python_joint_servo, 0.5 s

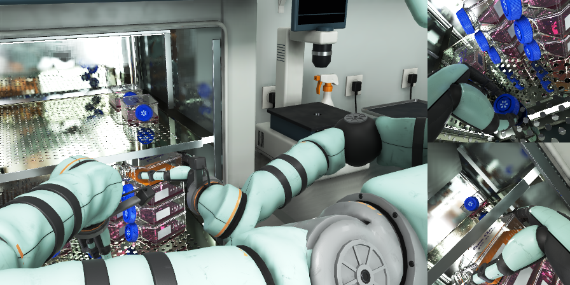R joints 101 -8 -83 78 43 -123 -126, 465 263 1121, 72 69 0, 69 -72 0, 81, tips 13 0 106, 18 96 100, 4 97 101. L joints -27 97 31 128 90 -66 80, 392 386 1006, -2 -20 -98, -96 -27 7, 17, tips 13 -20 104, 13 -60 106, 6 -38 52. Torso joints 253. Camera -210 462 1416, 85 -40 -34, -43 -90 -2
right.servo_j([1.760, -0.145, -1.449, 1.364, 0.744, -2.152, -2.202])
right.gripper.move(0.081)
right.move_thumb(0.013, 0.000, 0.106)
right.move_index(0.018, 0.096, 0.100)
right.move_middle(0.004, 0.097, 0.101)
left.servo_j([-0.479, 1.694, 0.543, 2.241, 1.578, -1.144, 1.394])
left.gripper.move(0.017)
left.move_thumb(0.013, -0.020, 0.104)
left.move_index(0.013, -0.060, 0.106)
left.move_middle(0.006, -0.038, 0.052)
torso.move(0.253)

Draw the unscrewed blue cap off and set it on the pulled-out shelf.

right.gripper.move(0.069)
right.move_thumb(0.013, 0.030, 0.105)
right.move_index(0.017, 0.081, 0.104)
right.move_middle(0.004, 0.086, 0.103)
left.servo_j([-0.479, 1.695, 0.543, 2.241, 1.580, -1.144, 1.394])
left.gripper.move(0.002)
left.move_thumb(0.013, -0.033, 0.101)
left.move_index(0.015, -0.045, 0.102)
